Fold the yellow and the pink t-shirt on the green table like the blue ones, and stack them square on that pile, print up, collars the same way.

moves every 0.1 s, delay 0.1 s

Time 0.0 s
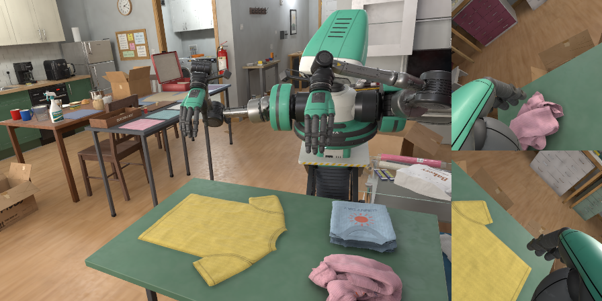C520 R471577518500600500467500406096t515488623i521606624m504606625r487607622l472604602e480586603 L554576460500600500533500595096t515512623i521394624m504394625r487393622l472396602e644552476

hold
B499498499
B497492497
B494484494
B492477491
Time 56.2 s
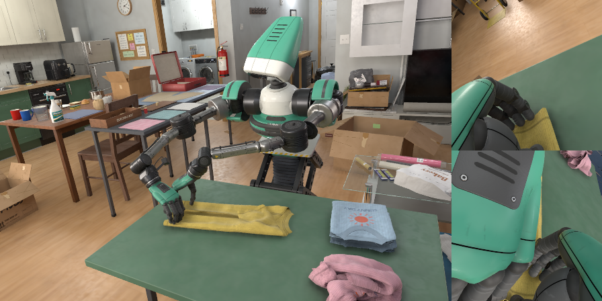C520 R440653502500600500584500446031t515524624i521570625m504570625r488570622l472572609e446593589 L447652527500600500599500483031t515476624i521430625m504430625r488429622l472427609e554594525

R500502501
hold
L500501500
hold
Rr500501500
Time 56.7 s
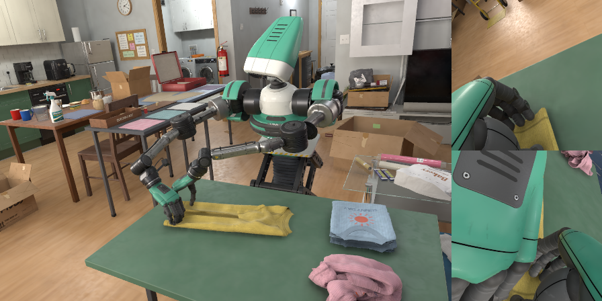C520 R440653502500600500584500446031t515524624i521570625m504570625r487570622l472572609e446593589 L447652527500600500599500483031t515476624i521431625m504430625r488429622l472427609e554594525

R500501500 L500501500
R500502500m501500501 L500502500i500499501
R500502500t501500501
hold
Ri500501500
hold
Rt500504500i500498501m500496500r500497500l500497500 Lt500498500i500503500m500502500r500503500l500503500
R501502499t500507500i500496501m499494500r500495500l500495500 L502502500t500495500i500506500m500505500r500506500l500505500
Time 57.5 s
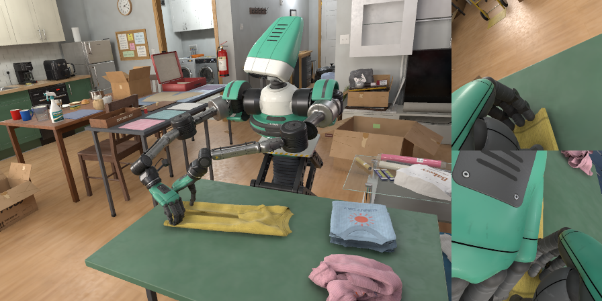C520 R440653502500600500584500446031t515524625i521570625m505570626r488571622l472572609e446594589 L447652527500600500599500483031t515476624i521431626m504430625r488429622l472428609e554594525

R502502498i500495500r500495500l500495500 L503502499l500505500
R503502498t500506499i500493499m500494499r500495500l500495500 L503502499t500496500i500507499m500505500r500506500l500505500
R503502498t500506499i500493499m500494499r500495500l500494500 L503502499t500496500i500507499m500505500r500506500l500504500
R503502498t500506500m500494500r500495500l501494500 L503502499t500496500i500506500r500506500l500505500
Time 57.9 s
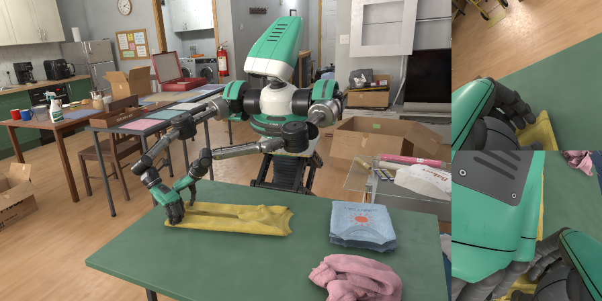C520 R441654501500600500584500446018t515531625i521563625m504563625r488564622l472566609e447594588 L448652527500600500599500483020t515472624i521438625m504436625r488436622l472434609e555594524

R503502498t500504500i500496500m500495500r500495500l501494500 L503501499t500496500i500504500m500504500r500506500l500504500e503497497
R503501498t500504500i500496500m500495500r500495500l500494500 L504501499t500496500i500504500m500504500r500506500l500504500e503496497
R503502498t500506499i500496500m500494499r500495500l500495500 Lt500496500i500506500m500505500r500506500l500504500
R503502498i500495500m500495500r500495500l500494500 L503502500t500495500m500505500r500506499l500504500
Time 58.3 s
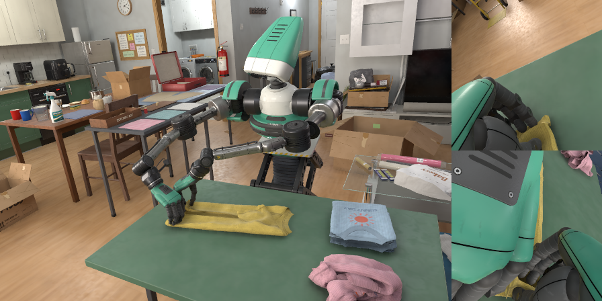C520 R442653500500600500584500446009t515534625i521558625m504558625r488558622l472558609e447594588 L450652526500600500599500483011t515468624i521443626m504440625r488444622l472439609e556593523

R503502498t500506500i500495500m500495500r500495500l500494500 L504502500t500495500i500506500m500505500r500506499l500504500
R503502498t500501500i500495500m500495500r500495500l500494500 L504502500t500494500i500507499m500505500r500506500l500504500
R503502498i500494499m500494499r500495500l500495500 L503502500t500493500i500508498m500506500r500505500l500504500
R502502498i500494499m500494499r500495500 Lt500491499m500506499l500505500
